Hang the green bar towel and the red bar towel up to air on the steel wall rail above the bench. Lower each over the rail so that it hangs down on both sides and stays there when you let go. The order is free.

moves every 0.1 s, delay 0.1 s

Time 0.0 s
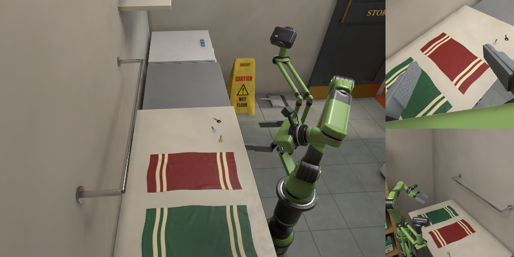C543 R547659410430550551553489584104

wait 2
R497503498500502500500
R492508496499505500496
R485515493497509500500
R479523489495512501494
R473531484490515502500
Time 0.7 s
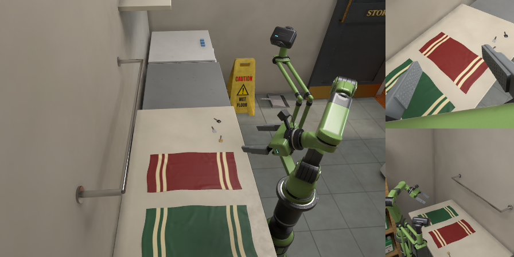C543 R544662408434551555559491580100

R467537480484517504495
R464541478479518507500
R463543477476519509495
R463545476472520510500
R463545475470521510494
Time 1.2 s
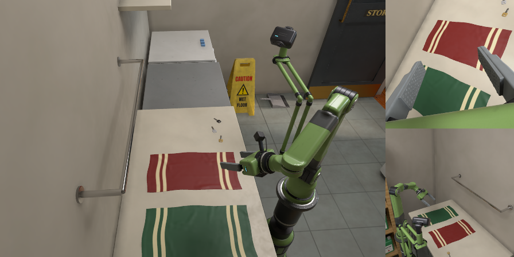C543 R527681398446562557580517557084

R465544476469522510500
R466543476469524510495
R468542477469525510500
R470541478470525510494
R473540479471526509500
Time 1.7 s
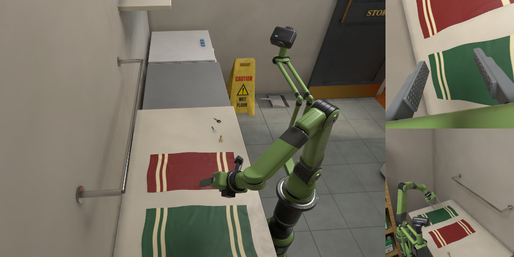C543 R509704387455580540587549502073

R474539480471527508495
R475538481471528507500
R477538482471528506500
R479537483472529505500
R480537484473530504500
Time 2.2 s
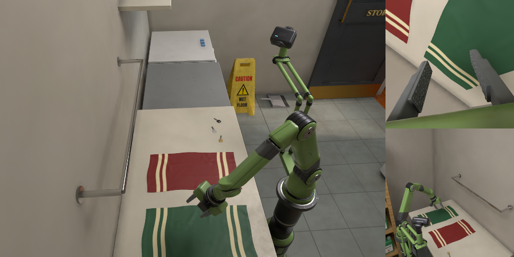C543 R496725377458589519565544438062

R482536485474529503500
R485534487476528502497
R488528490480523501500
R492521493485518501500
R495514495490512500500
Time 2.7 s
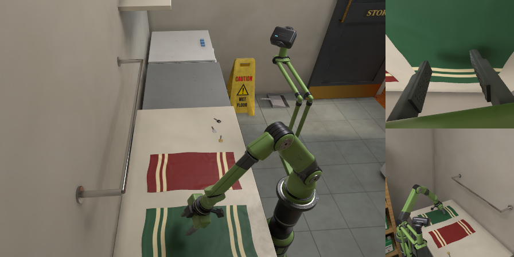C543 R487743370459591501522510403061

R498509497494507500500
R498504499497503500500
hold
R500500500
hold
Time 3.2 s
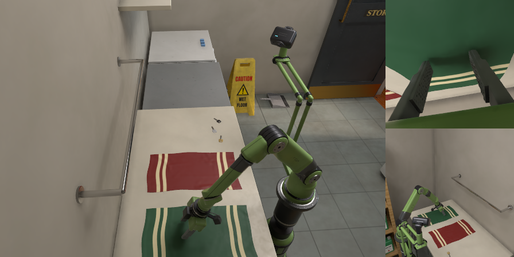C543 R486747369458591496509500400059

hold
hold
hold
hold
R500502500
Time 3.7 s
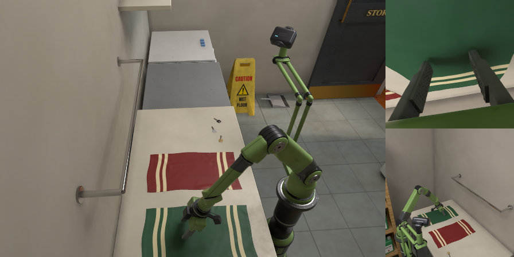C543 R486748369458591496509500400059

R500504500
R500506500
R500506500
R500506500
R500506500
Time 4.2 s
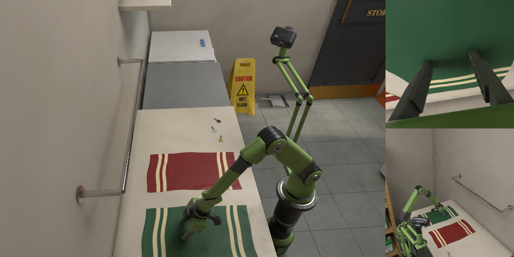C543 R486750369458591496509500400059

R500500500
hold
hold
hold
hold
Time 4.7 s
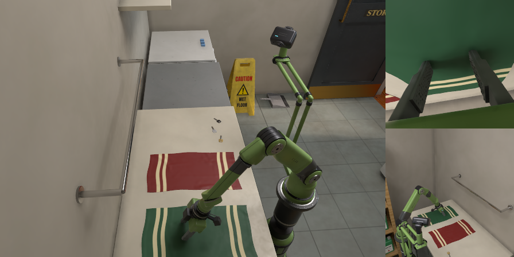C543 R486750369458591496509500400059

hold
R500501500
R500502500500500500490
R501503500
R500504500500500500490
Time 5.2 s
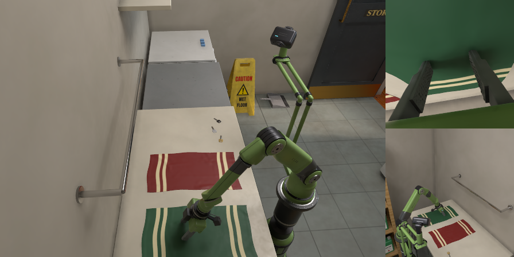C543 R486750369458591496509500400059

R500505500500500500490
R500505500500500500490
R501505500500500500490
R501505500500500499490
R501506501500501499490
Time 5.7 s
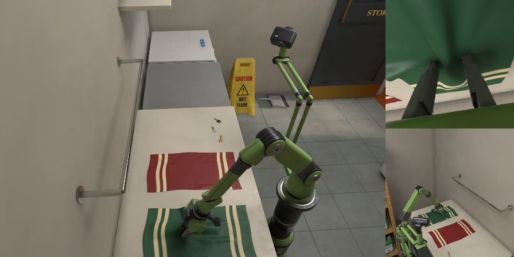C543 R486751369458591496509500400038

R500506501500501500490
R501506500500500500490
R501506500500500499490
R501505500500500499491
R500504501500500499494
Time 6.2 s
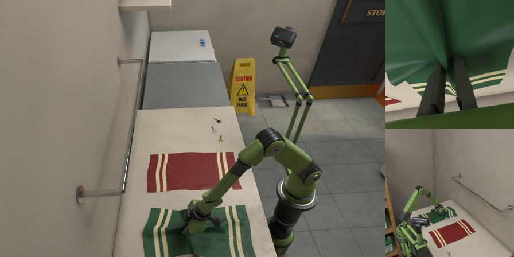C543 R486752369458591496509500400008

hold
hold
hold
R501499500
R501494500
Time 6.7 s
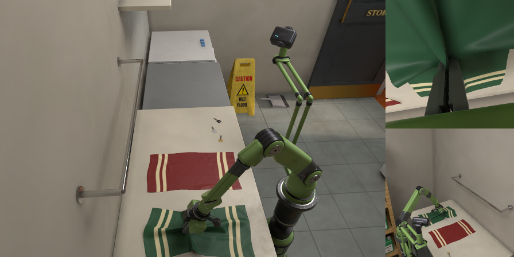C543 R486752369458591496509500400002

R500485500
R499476500500500501500
R498466501500500503500
R497459502500500504500
R497453502500500506500
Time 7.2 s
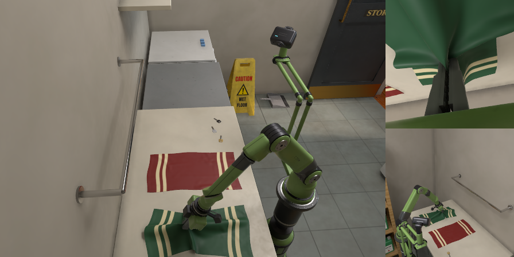C543 R486743369457590496509500400002

R495449503499500508500
R494445503499500510500
R493443504499500512500
R493443504499500512500
R493443505499500512500
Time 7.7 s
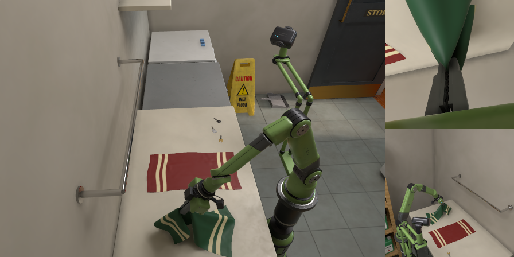C543 R483716371444582495509500400002

R492441505499500513500
R493442505499500513500
R493442505499500513500
R493442505499500513500
R493442504499500513500
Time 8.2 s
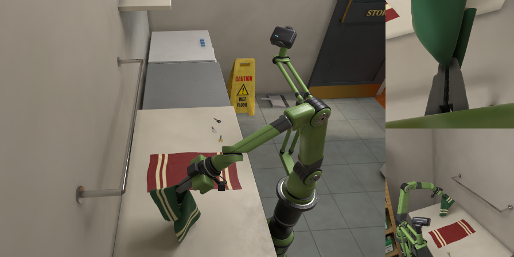C543 R480686373427568493509500400002

R493441504499500513500
R492441504499500513500
R492441504499500513500
R492441503499499513500
R491441503499499513500
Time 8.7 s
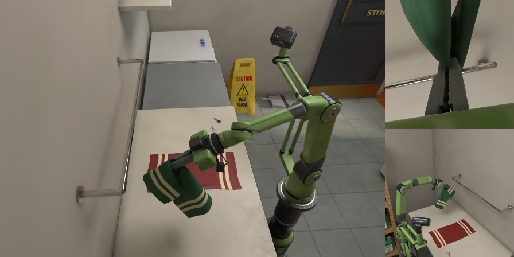C543 R476655375413549492509500400002

R491441503499500514500
R491442503498500514500
R488446503498500513500
R482452502499500512500
R475462500499500511500
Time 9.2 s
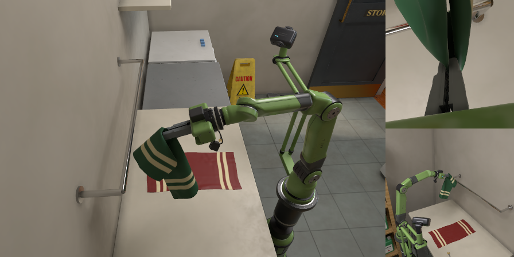C543 R471625377404527490510500401002

R469471500499500510500
R462481499499500509500
R456489498499500507500
R453497497500500506500
R455502498500500505500
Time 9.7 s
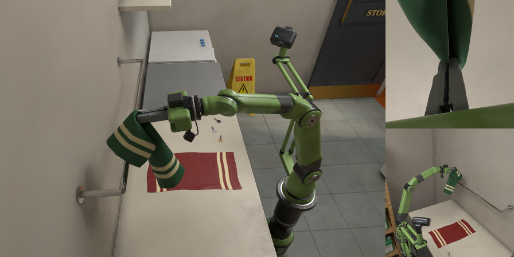C543 R454611376401512490510500401002

R462509498
R469516498500500500500
R479524498500500497500
R486530499500500495500
R493533500501500493500
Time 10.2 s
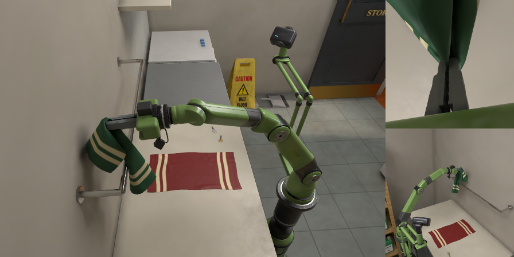C543 R436618375401510490510500401002

R497534500501500491500
R500532500501500491500
R501529500501500491500
R501523500501500493500
R501518500500500494500
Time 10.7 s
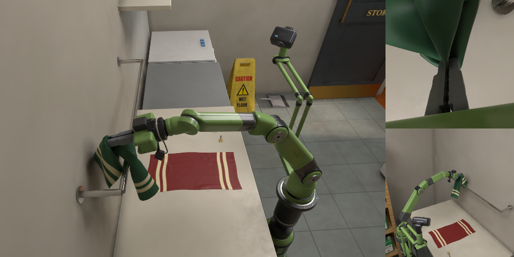C543 R434634375403524490510500401002

R501513500500500496500
R500509500500500497500
R500504500500500498500
hold
hold
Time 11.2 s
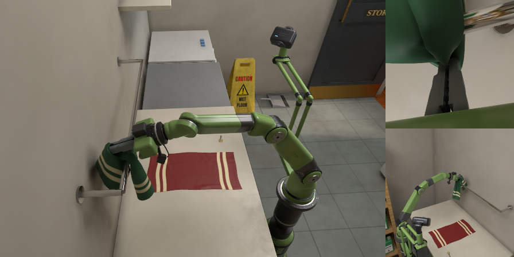C543 R434640375405531490510500401002

hold
hold
hold
hold
hold
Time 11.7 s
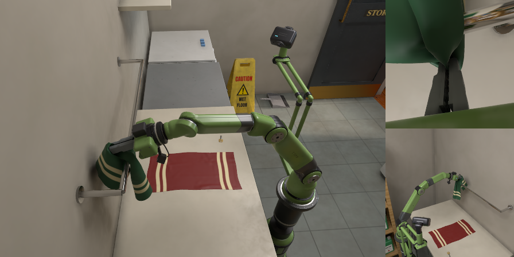C543 R434640375405531490510500401002

hold
hold
R500500500500500500540
R500500500500500500540
R500500500500500500540
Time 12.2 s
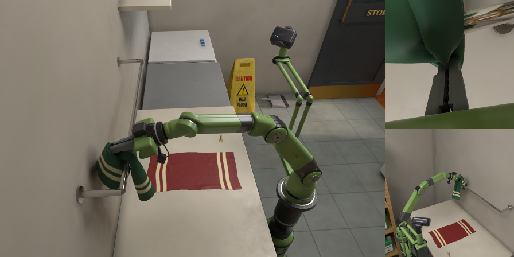C543 R434640375405531490510500401002

R500500500500500500540
R500500500500500500537
hold
hold
hold
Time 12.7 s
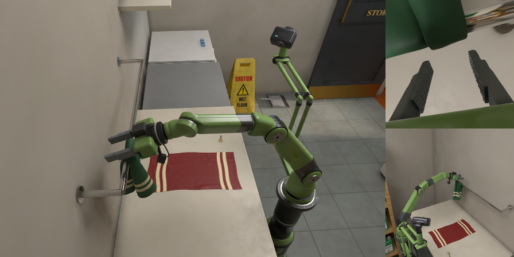C543 R434640375405531490510500401060

hold
hold
hold
hold
R501500500
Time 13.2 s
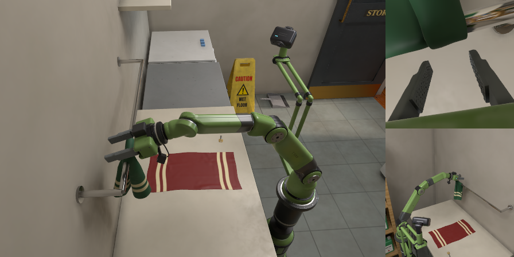C543 R434640375405531490510500401060

R504498500
R509496501
R516493501500500499500
R523490502501500498500
R532491505501500497500
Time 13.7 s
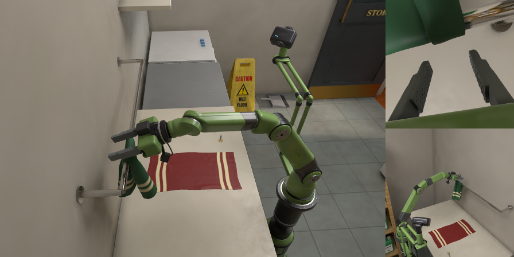C543 R438639375406531490510500401060

R539494509501500495500
R544500514500500493500
R545506518501500492500
R546513522501500491500
R546520525501500489500
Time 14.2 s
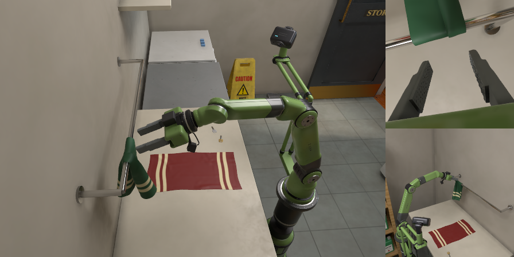C543 R458637381409540491510500401060

R541527528501501488500
R535532529501501488500
R527538529501501488500
R519542529501501489500
R511546529501502490500
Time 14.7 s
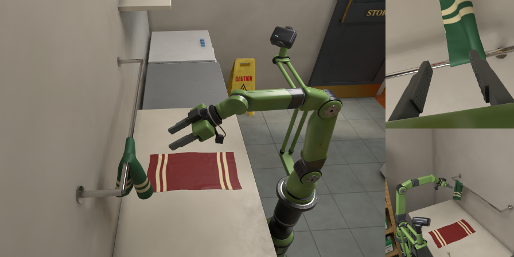C543 R478651395418557492509500400060

R506550530501502490500
R503552530500502490500
R503553530500503490500
R503552530501503491500
R503552529501502491500
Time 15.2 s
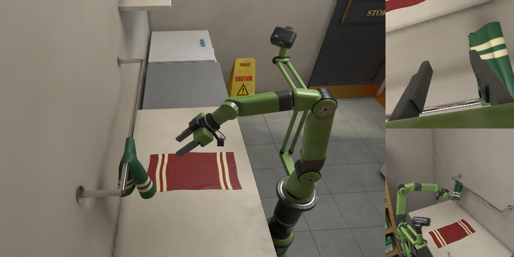C543 R481677410429570495506499400060

R503551529500502491500
R503552530500502490500
R503551529501503490500
R503552530501503490500
R503551529501502491500
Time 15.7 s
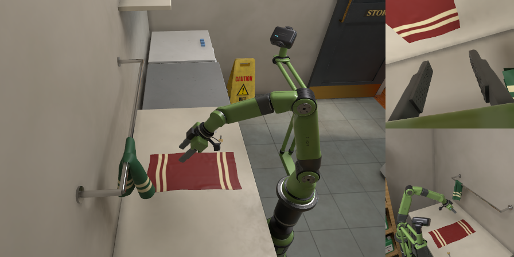C543 R483704426441581498502499400060

R503551529501502491500
R501549526501502492500
R500547522500502493500
R498545518500502495500
R497541514501501497500
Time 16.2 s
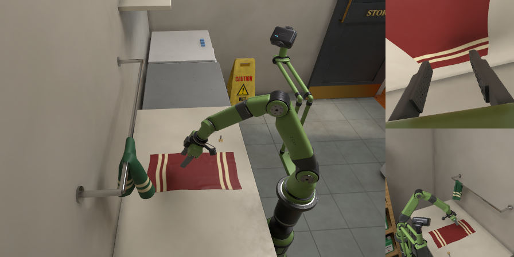C543 R483730439454589501499500400060

R495533509501500498500
R495526505
R496518502
R498511501
R499505500
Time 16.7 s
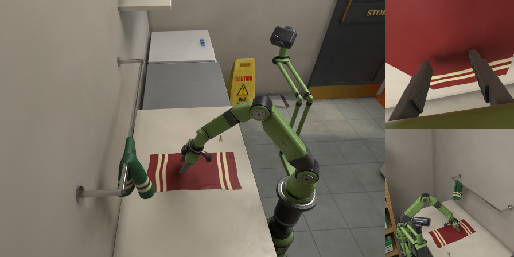C543 R481746444458591501498500400060

hold
hold
hold
hold
hold
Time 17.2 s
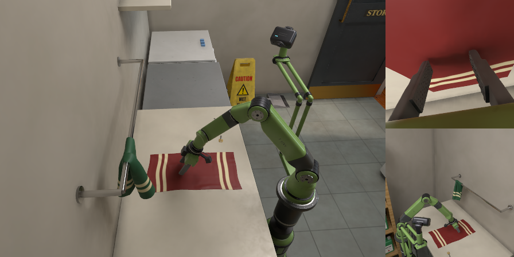C543 R481748444457590501498501400060

R500501500
R500503500
R500505500
R500506500
R500506500
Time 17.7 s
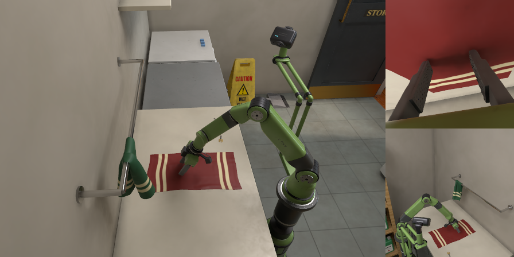C543 R481749444457590501498500400060

R500506500
R500500500
hold
hold
hold
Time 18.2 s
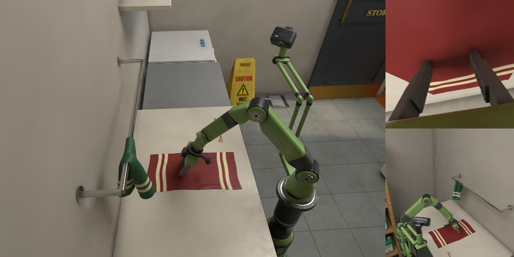C543 R481750444457590501498500400060

hold
hold
R500501500
R500503500500500500490
R500503500500500500490
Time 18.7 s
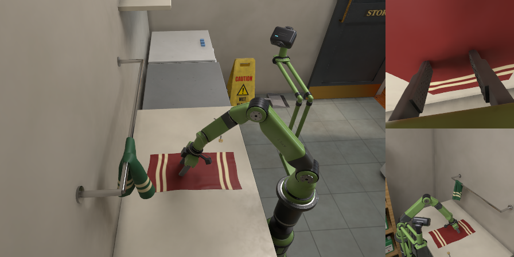C543 R481750444457590501498500400060

R500504500500500500490
R500505500500500500490
R500505500500500500490
R501505500500500499490
R501505500500500499490
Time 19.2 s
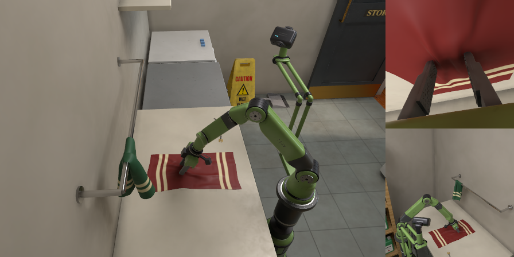C543 R481751444457590501498500400040

R501506500500500500490
R500505500500501500490
R501506499500500499490
R501505499500500499490
R501505499500500500492
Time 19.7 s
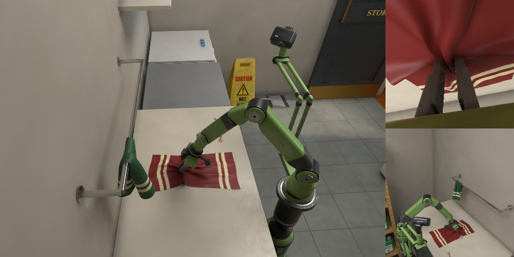C543 R481752444457590501498500400016

R500504500500500500495
R501504500500500499495
hold
hold
hold
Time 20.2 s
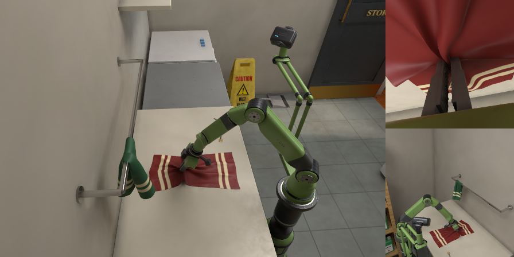C543 R481752444457590502497501400007

R501503499
R501500499
R501495499
R500485500
R499476500500500501500
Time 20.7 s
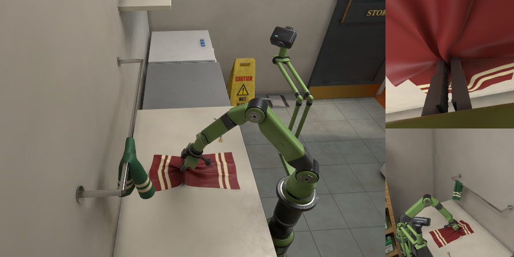C543 R481751444458591502497500400007

R498467499500500503500
R498459498500500504500
R497452497500500506500
R496448496500500508500
R495446495500499510500
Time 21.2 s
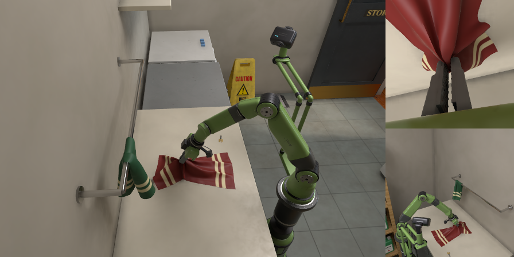C543 R480733443452588502497500400007

R494444494500499511500
R493443494500499512500
R493442493500500512500
R493443493500500512500
R494442493500500513500
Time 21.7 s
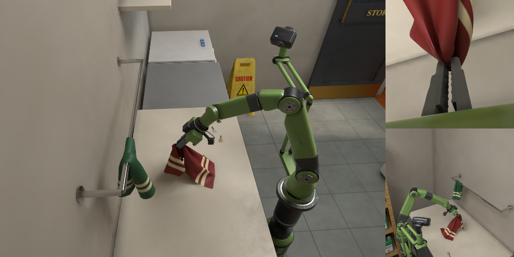C543 R477704440436577501498500400007

R494442494500499513500
R494442494500499513500
R494442494500499513500
R493441494500500513500
R492441495500500513500
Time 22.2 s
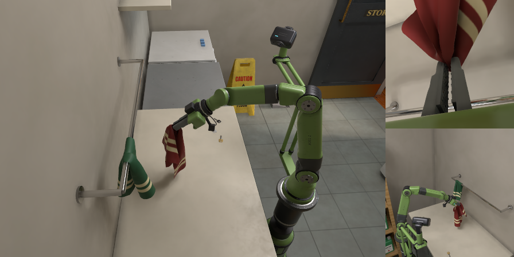C543 R474674436420561500499500400007

R492442495500500513500
R492442495500499513500
R492441494500499513500
R492440495500500514500
R492442495500500514500
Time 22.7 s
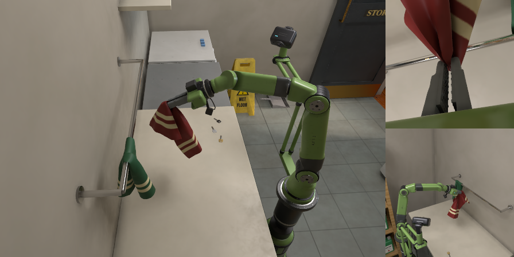C543 R470643434409541500500500400007

R488446495500500513500
R483453495500500512500
R476461496500500512500
R470470496500499511500
R462480496500499510500
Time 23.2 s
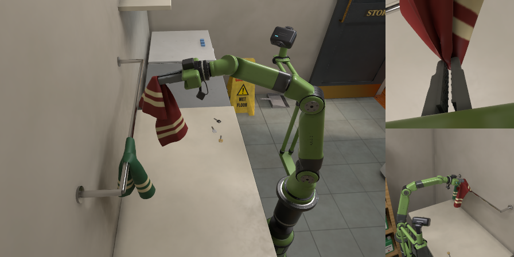C543 R463617431402520500500500400007

R456489496500500509500
R453497497500500507500
R455502497500500506500
R461509497
R468516497500500500500
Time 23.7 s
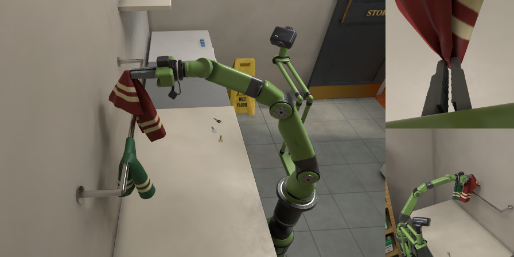C543 R441612430400507499501500400007

R478524499500500496500
R486530500500500493500
R493533500500500491500
R497535500500500490500
R500532500500501490500
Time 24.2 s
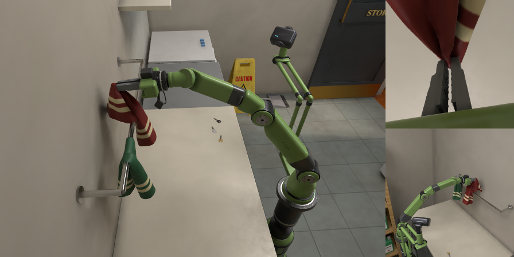C543 R430625429401514499501500400007

R501529499500501490500
R501523500500500492500
R501519500500500494500
R501513501500500496500
R501508500500500497500
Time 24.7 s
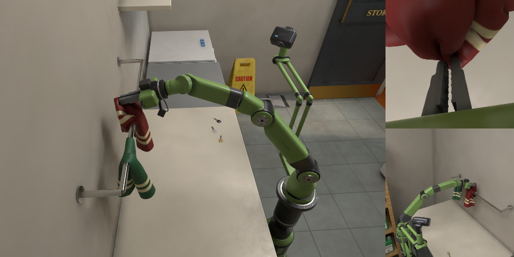C543 R430638429404529500500500400007

R500504500
R500501500
hold
hold
hold
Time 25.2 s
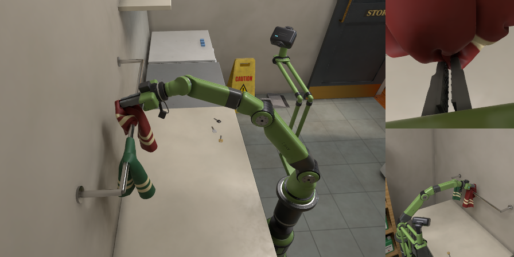C543 R431641429405531500500500400007

hold
hold
hold
hold
hold
